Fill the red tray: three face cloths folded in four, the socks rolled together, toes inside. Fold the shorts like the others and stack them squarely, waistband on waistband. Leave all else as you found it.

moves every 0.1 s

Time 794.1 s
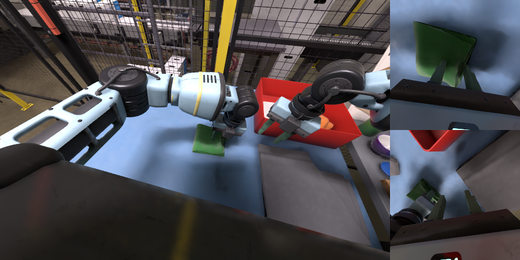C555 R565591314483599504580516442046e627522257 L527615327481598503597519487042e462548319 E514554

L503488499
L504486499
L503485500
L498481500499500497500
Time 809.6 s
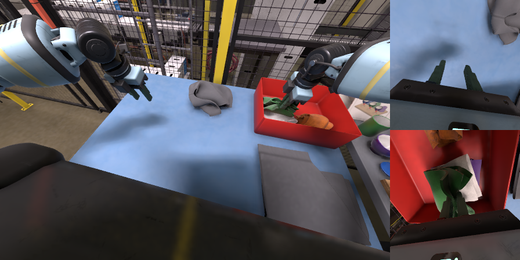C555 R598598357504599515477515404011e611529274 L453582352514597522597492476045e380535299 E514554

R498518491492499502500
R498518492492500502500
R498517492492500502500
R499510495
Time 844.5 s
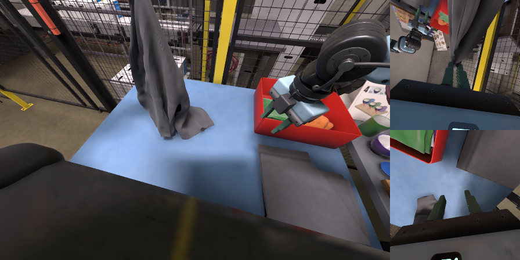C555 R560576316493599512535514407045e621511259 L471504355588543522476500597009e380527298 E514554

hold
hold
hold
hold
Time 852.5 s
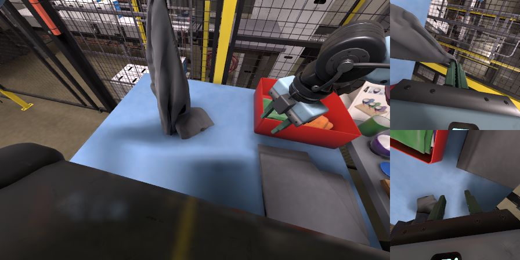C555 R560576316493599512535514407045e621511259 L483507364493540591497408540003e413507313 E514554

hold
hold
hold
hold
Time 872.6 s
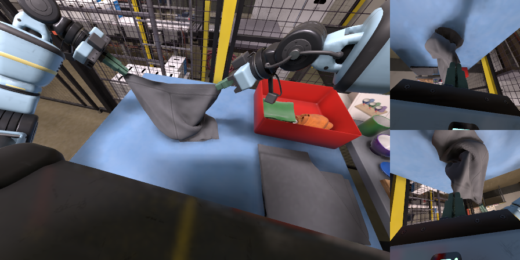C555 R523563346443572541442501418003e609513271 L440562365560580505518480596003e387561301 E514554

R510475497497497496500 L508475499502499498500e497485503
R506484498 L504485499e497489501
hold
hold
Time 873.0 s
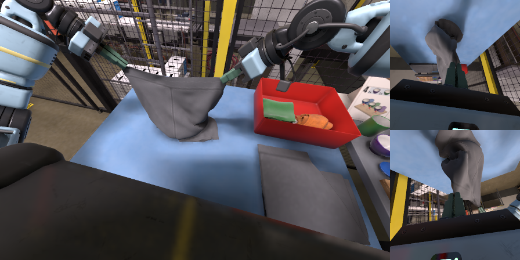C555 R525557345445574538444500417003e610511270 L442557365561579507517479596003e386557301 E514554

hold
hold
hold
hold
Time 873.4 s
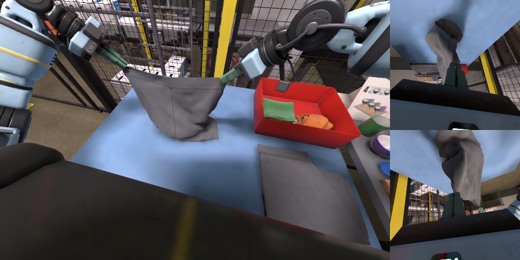C555 R525557345445574538444500417003e610511270 L442557365561579507517479596003e386558301 E514554

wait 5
R501500500
R501499500 L500499500
R500494500e501502500 L500493500e502496501
R500484500e502502501 L500484500501500500500e504489501
R500476499501500499500e501497500 L500476500e505481500
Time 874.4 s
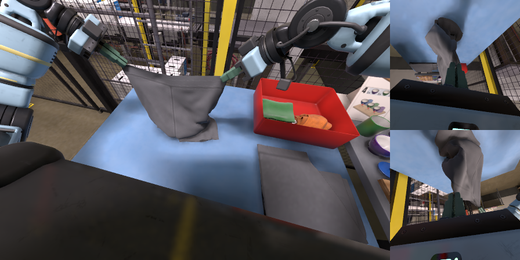C555 R525556346445574538444500417003e611514271 L442556366561579507517478596003e387558302 E514555

R500471499e500493498 L500471499501500500500e506476500
R500471499501500500500e498491498 L499471499e505475499
R500476499e498490497 L499477499e504477498
R500480499e496490497 L500481500e505479497
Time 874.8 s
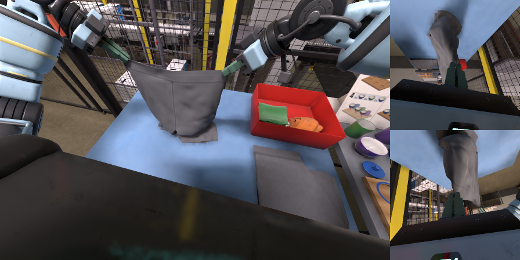C555 R527555351445574539444502417003e611520275 L443555370562578508517477596003e391558307 E514554

R500479500e495489496 L500480500501500500500e505478496
R500480500e494488495 L500480500e505477495
R500483500e493490494 L499482500e507478495
R500487500e491494494 L500486500499500501500e509479495
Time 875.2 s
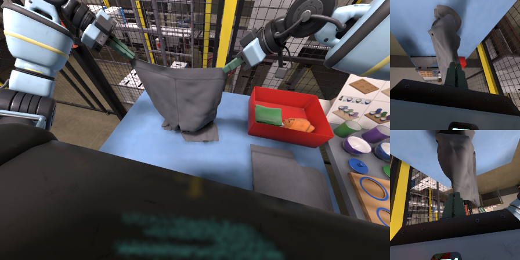C555 R528557359445574539444502417003e611526281 L445556378562578509517476596003e396559313 E514554

R501494501499500500500e489498493 L500495501498500501500e510482493
R501505502498500500500e492506497 L500505502498500501500e509493496
R500506502 L500506502
hold
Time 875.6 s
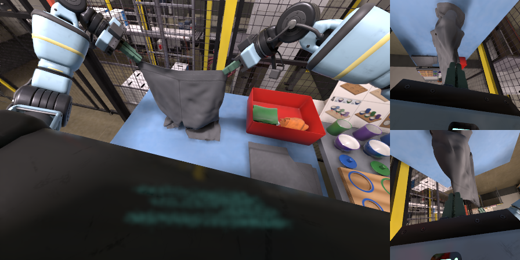C555 R530564366445575537444500417003e609534287 L447564386561579506517479596003e401561318 E514554

L500495500
hold
hold
hold
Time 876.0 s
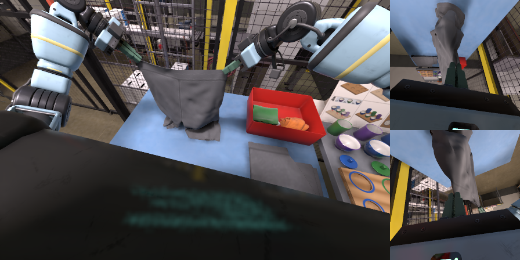C555 R530562366445574538444501417003e609533286 L447562385561579507517479596003e401561318 E514554

hold
hold
hold
hold
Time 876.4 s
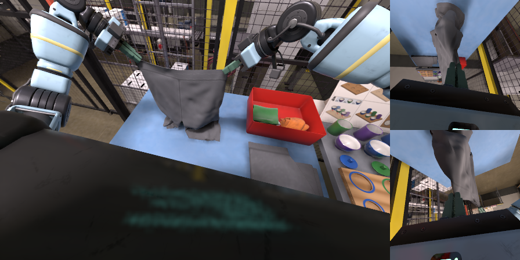C555 R530562366445574538444501417003e609533286 L447562385561579507517479596003e401561318 E514554

hold
hold
hold
hold
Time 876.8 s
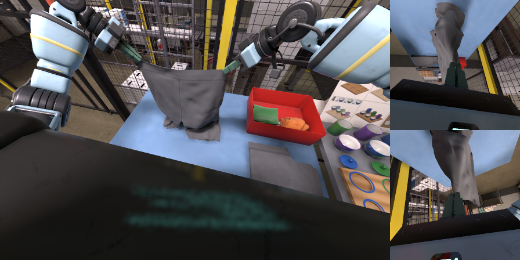C555 R530562366445574538444501417003e609533286 L447562385561579507517479596003e401561318 E514554

hold
hold
hold
hold
hold
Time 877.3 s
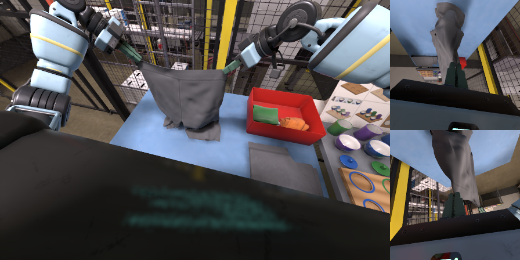C555 R530562366445574538444501417003e609533286 L447562385561579507517479596003e401561318 E514554

R502485504501502502500 L501484504502500497500e498489502
R503469508503504505500 L502469509503500494500e499481505
R503462509504504505500 L501462510504499493500e504480507
R503465509504504505500 L502465510504499493500e507483507
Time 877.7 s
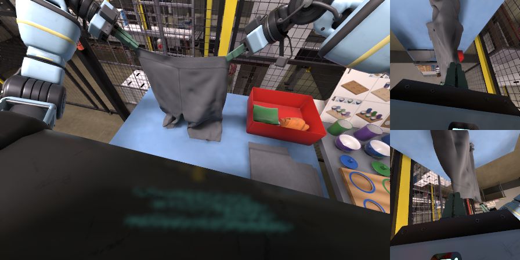C555 R531550369443569544440500420003e609530286 L448550389567573511514473595003e401555320 E514554

R503463509504505505500 L503463511505500493500
R503465509504505505500 L503465510504500493500
R503464510504504505500 L502464510504499493500
R503463509504504505500 L502463510505499493500
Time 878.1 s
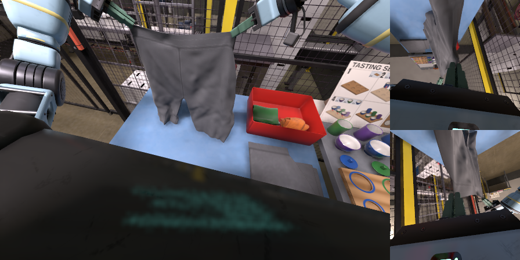C555 R533534373441562551434500425003e608525285 L449534393575565515510466593003e405546323 E514554

R502465509504505504500 L502464510505499493500
R502464509505505504500 L502464510504499493500
R503464510505505505500 L502464511504499493500
R503467509504504505500 L503467510504500494500
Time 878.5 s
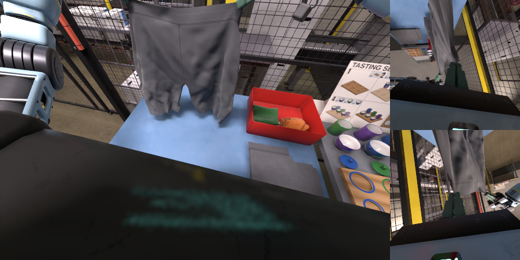C555 R534519378441554560429500430003e606519285 L450519398581555520506459591003e410536326 E514554

R502480505502502503500 L502480506503500496500
L500493502
hold
hold
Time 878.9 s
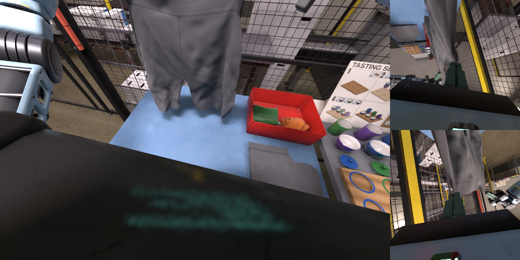C555 R534516378441553561428500430003e605518286 L450515399582553520505458590003e412532326 E514554

L500499499
hold
R501499499
hold
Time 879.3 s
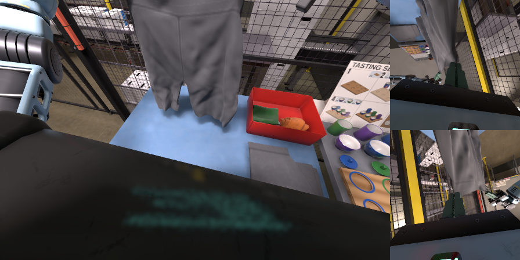C555 R534515378441553561428500430003e605518286 L451515399582553521505457590003e412532326 E514554

hold
hold
hold
hold
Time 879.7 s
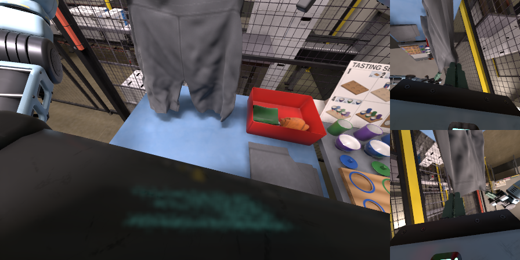C555 R534515378441553561428500430003e605518286 L451515399582553521505457590003e412532326 E514554

hold
hold
hold
hold
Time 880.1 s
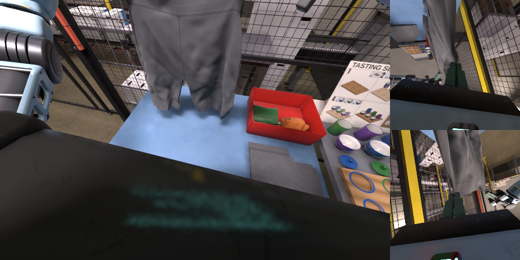C555 R534515378441553561428500430003e605518286 L451515399582553521505457590003e412532326 E514554

hold
hold
hold
hold
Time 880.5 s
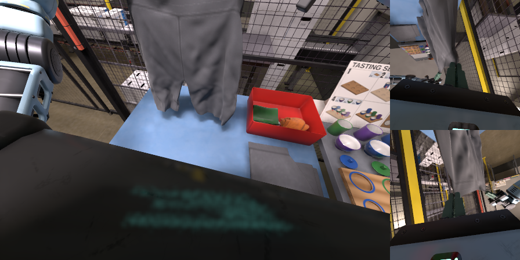C555 R534515378441553561428500430003e605518286 L451515399582553521505457590003e412532326 E514554

hold
hold
hold
hold
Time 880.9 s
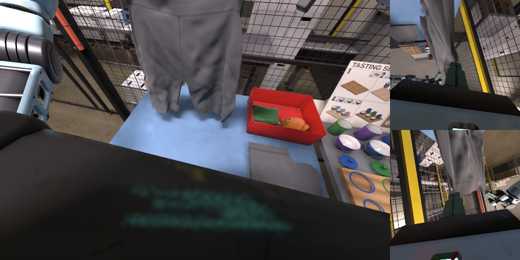C555 R534515378441553561428500430003e605518286 L451515399582553521505457590003e412532326 E514554

hold
hold
hold
hold
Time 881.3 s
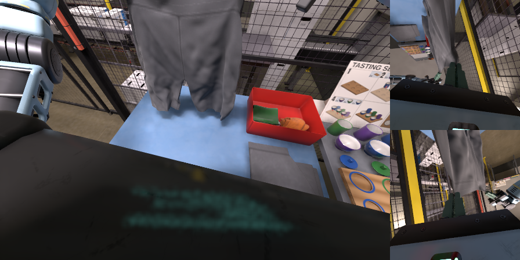C555 R534515378441553561428500430003e605518286 L451515399582553521505457590003e412532326 E514554

hold
hold
hold
hold
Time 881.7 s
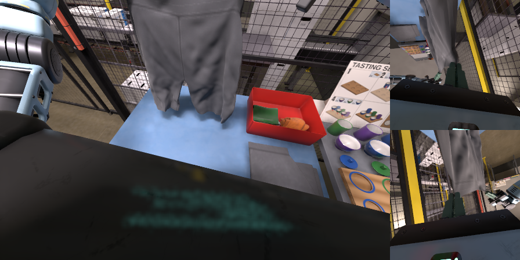C555 R534515378441553561428500430003e605518286 L451515399582553521505457590003e412532326 E514554

hold
hold
hold
hold
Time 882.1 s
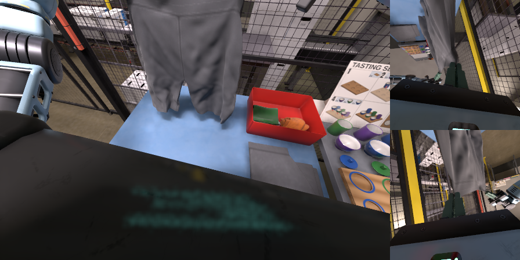C555 R534515378441553561428500430003e605518286 L451515399582553521505457590003e412532326 E514554

hold
hold
hold
hold
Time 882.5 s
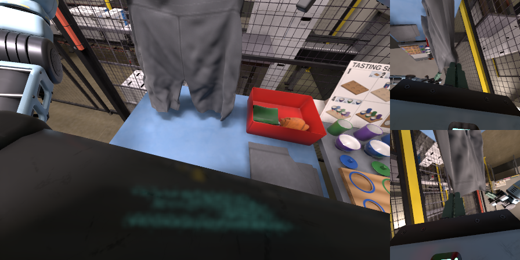C555 R534515378441553561428500430003e605518286 L451515399582553521505457590003e412532326 E514554

hold
hold
hold
hold
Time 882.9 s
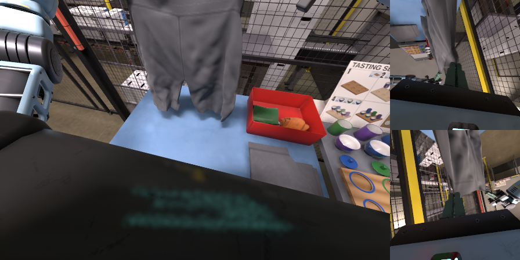C555 R534515378441553561428500430003e605518286 L451515399582553521505457590003e412532326 E514554

hold
hold
hold
hold
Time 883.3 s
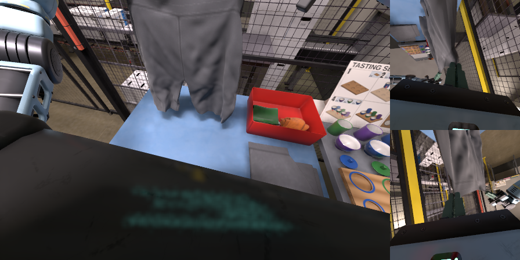C555 R534515378441553561428500430003e605518286 L451515399582553521505457590003e412532326 E514554

hold
hold
hold
hold
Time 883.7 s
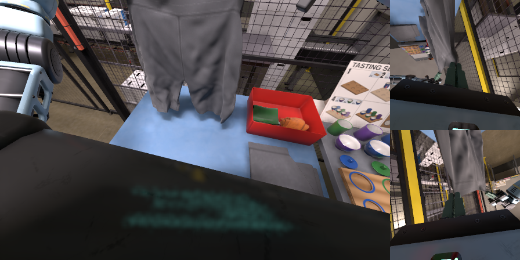C555 R534515378441553561428500430003e605518286 L451515399582553521505457590003e412532326 E514554

hold
hold
hold
hold
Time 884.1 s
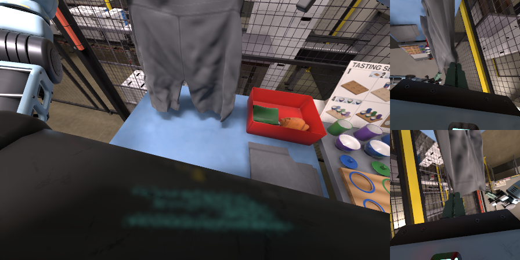C555 R534515378441553561428500430003e605518286 L451515399582553521505457590003e412532326 E514554

hold
hold
hold
hold
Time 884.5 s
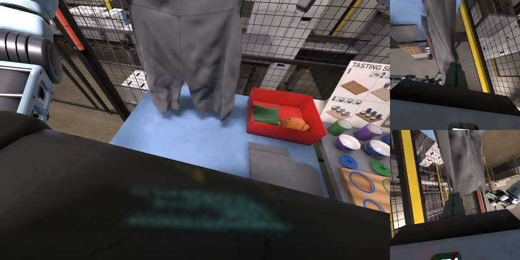C555 R534515378441553561428500430003e605518286 L451515399582553521505457590003e412532326 E514554

hold
hold
hold
hold
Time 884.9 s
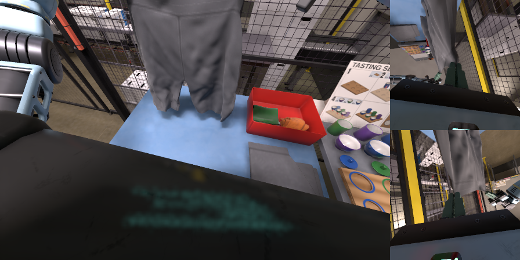C555 R534515378441553561428500430003e605518286 L451515399582553521505457590003e412532326 E514554

hold
hold
hold
hold
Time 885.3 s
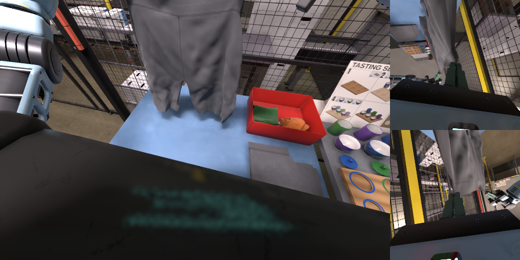C555 R534515378441553561428500430003e605518286 L451515399582553521505457590003e412532326 E514554

hold
hold
hold
hold
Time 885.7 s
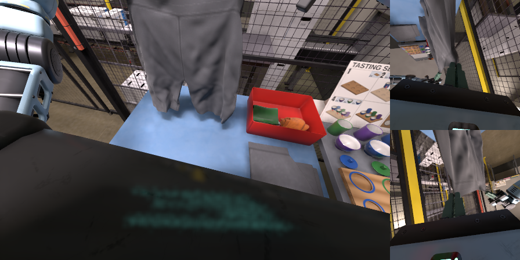C555 R534515378441553561428500430003e605518286 L451515399582553521505457590003e412532326 E514554

hold
hold
hold
hold
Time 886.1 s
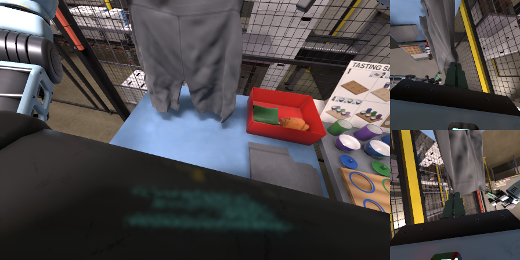C555 R534515378441553561428500430003e605518286 L451515399582553521505457590003e412532326 E514554

hold
hold
hold
R502500501501501500500 L501499502500499499500
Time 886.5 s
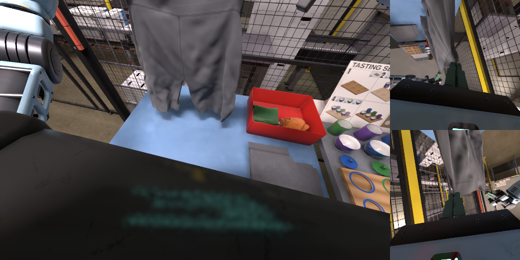C555 R534515378441553561428500430003e605518286 L451515399582553521505457590003e412532326 E514554

R508500510503502500500 L507500510498495497500
R515500519505503501500 L514501518496492494500
R517501523506504501500 L517501523496491493500
R518501523506504500500 L517501524496490492500
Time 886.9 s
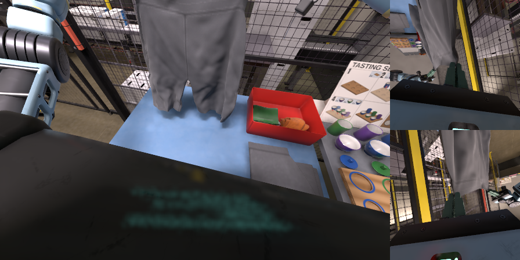C555 R540516386444548567425504434003e604520286 L457516407584547528490463592003e416532327 E514554

R517500522507504500500 L517499522496489492500
R517500522507504501500 L516500522496489492500
R517500523507504501500 L517500523496490492500
R518501523507504501500 L517501523495490493500
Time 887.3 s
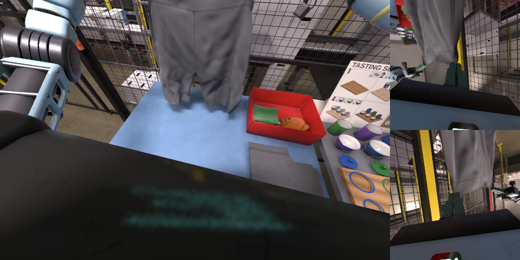C555 R548516396447540575421510439003e603523288 L464516417584539538472471592003e422532329 E514554

R518501523506504500500 L517500523496490493500
R517499523506504500500 L516501523496490492500
R516499523507504501500 L516500523496490492500
R517502522507504501500 L516501522497490493500
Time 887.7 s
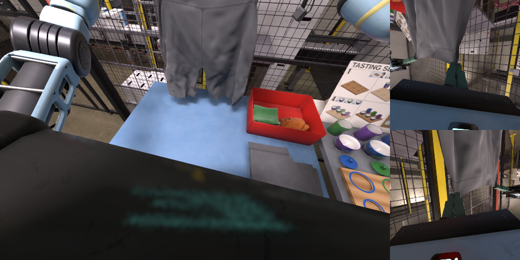C555 R555517407451533581418515444003e598525291 L472516427582532548456481588003e429529330 E514554

R515505520506505500500 L514504520500491495500
R513508518506506499500 L512509519504493497500
R511510517506505498500 L510510518506494498500
R511510517506505499500 L510511518506495499500
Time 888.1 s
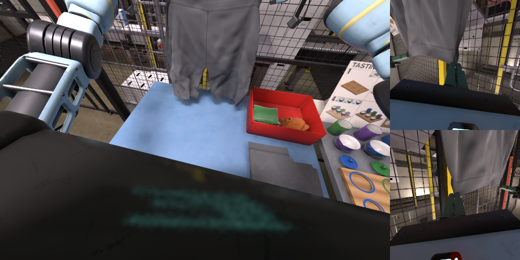C555 R561521415458526587415521452003e594528293 L477520436578526557447479582003e434531331 E514554

R511509518506506499500 L510509518506495499500
R511511516506506499500 L511510515505495498500e516485498
R506515510 L506515510503496499500e506505501
R502518503 L500518504e495526504
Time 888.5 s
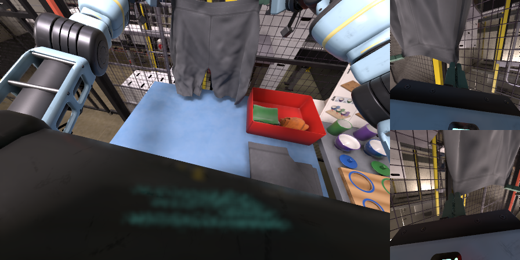C555 R564527421463521591412525459003e589532296 L481526441575521563442474577003e440529331 E514554

R499520500 L498521501e491532504
R498518499 L497518499500500499500e491528503
R491516494499499501500 L490515494499502499500e487523500
R481512489498497502500 L480512489497503500500e481519499
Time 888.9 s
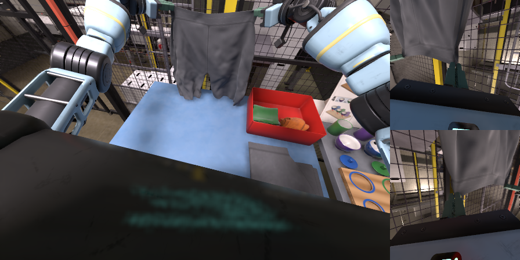C555 R561534419462521590413523457003e593537295 L477534440576522562443476579003e435541331 E514554

R475511487497496502500 L474510487496504500500e478516498
R474511487496496502500 L474511487496504499500e479513497
R477509486495496501500 L476510486495504500500e480512496
R480504484495496500500 L479505484496504502500
